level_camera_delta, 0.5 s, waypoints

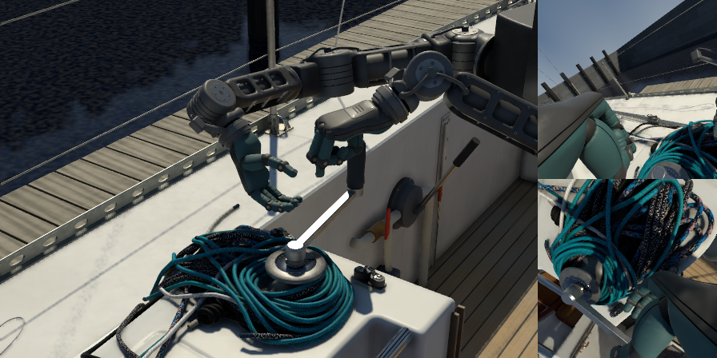R 22 687 1256, 80 5 -60, -5 100 1, 50, tips 15 13 124, 21 79 125, 4 79 125, -13 80 122. L 72 590 1137, -34 94 -4, 88 33 33, 0, tips 21 -44 80, 18 -46 124, 6 -44 74, -10 -40 66. Base. Camera 1056, -1 47 88, 100 2 0

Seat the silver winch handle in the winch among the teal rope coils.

R472468522500500500500t500501500i500500500m500500500r500500500 L507490503500500500500t500500500i500499501m500500500r500500501
